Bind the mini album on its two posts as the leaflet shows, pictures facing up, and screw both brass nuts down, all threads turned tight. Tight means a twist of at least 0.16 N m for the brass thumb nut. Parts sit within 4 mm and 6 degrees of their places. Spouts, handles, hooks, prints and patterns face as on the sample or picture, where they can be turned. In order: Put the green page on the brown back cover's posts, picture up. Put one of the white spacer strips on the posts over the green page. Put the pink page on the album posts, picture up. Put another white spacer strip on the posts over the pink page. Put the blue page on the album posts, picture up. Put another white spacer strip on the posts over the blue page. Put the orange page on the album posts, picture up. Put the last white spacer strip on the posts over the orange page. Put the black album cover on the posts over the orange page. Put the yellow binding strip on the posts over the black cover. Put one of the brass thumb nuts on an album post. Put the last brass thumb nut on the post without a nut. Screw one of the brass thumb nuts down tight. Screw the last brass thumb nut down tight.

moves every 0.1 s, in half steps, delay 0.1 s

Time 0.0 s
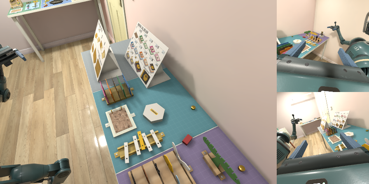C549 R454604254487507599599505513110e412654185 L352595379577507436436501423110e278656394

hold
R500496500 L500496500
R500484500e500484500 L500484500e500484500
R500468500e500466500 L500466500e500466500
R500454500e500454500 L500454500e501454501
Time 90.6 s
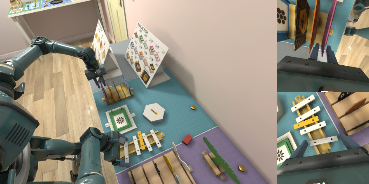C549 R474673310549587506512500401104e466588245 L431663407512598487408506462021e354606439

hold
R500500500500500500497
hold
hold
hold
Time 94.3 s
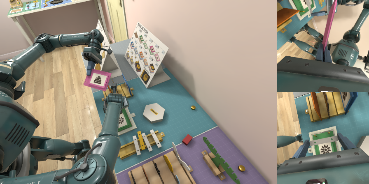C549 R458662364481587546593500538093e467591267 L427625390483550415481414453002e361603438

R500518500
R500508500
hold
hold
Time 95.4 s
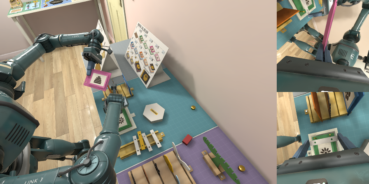C549 R457664367481587546592500538093e467594270 L427625390483550415480414453002e361603438

R492502514
R495508509
R496512504
R499514501
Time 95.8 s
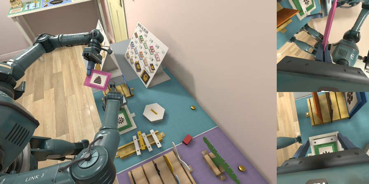C549 R455665370480587546592500539093e466594273 L427625390483550415480414453002e361603438

R500516500
R501514499
R501508499
hold
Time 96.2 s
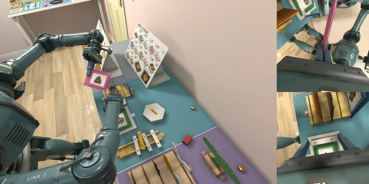C549 R455668370480587546592500539093e466596273 L427625390483550415480414453002e361603438

hold
R500510500
R500520500
R500524500
R500520500
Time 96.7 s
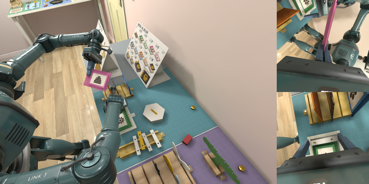C549 R455670370480587546592500539093e466597274 L427625390483550415480414453002e361603438

R499512501
R499504501500500500510
R500500500
hold
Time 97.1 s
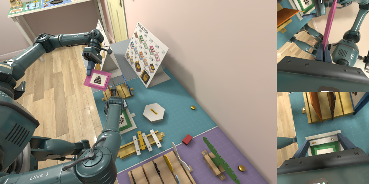C549 R455673370480587546592500539096e466599274 L427625390483550415480414453002e361603438

hold
R501496499
R507476487
R510452474501502501460e505466472
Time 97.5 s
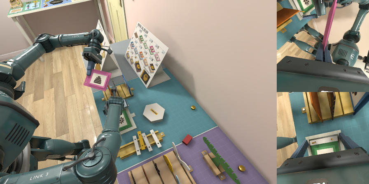C549 R455673370480587546592500539103e466599274 L427625390483550415480414453002e361603438

R514436461502512507460
R514432453500526514460
R515432446501548525460 L500500500
R516432441503564535460
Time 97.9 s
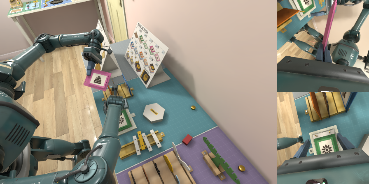C549 R458661362481585548595505530085e467591264 L427625390483550415480414453002e361603438

R515438440504572542460
R514444442507572545460
R512450446509570546468
R510454449512568549500
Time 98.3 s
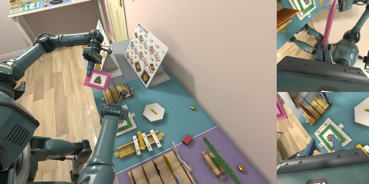C549 R461647349484578560593532482048e465583244 L427625390483550415480414453002e361603438

R507462454514566552500e472486422
R507466457516564553500
R504470460517560555500
R502476463520558557500
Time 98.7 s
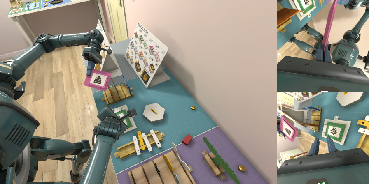C549 R463638339490566574557565449025e459580227 L427625390483550415480414453002e361603438

R502480466526554560500
R500482470528552561500
R501486473530548564500
R498488476532542563500
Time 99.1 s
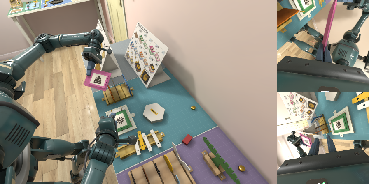C549 R464634332498549587501587451025e452584213 L427625390483550415480414453002e361603438

R497494480529532554500
R498494487527524544500
R500496489525520540500
R498498490521516536500
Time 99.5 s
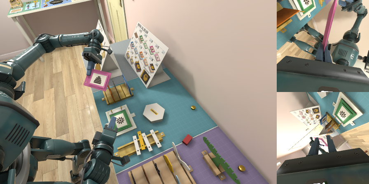C549 R463632327505529595455586476025e446596204 L427625390483550415480414453002e361603438

R497498492518512531500
R497500494518510528500
R497500494518510528500
R498500493517510529500
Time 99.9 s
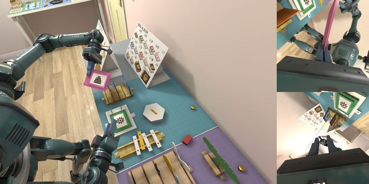C549 R463631325510517598434574493025e441609200 L427625390483550415480414453002e361603438

R497500494517508529500 L503500494
R498500496519506529500 L507500487
R498500496521506530500 L509500478
R500502494519508532500 L509502478
